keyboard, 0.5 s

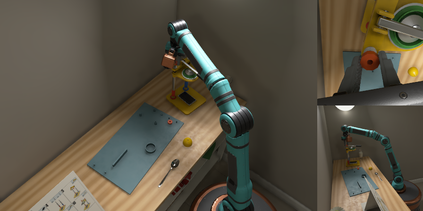R 91 1027 1166, -1 100 0, 95 1 -32, 29. Base. Camera 1347, 0 77 64, 100 0 0

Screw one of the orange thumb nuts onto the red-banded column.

> f11 w1 x14
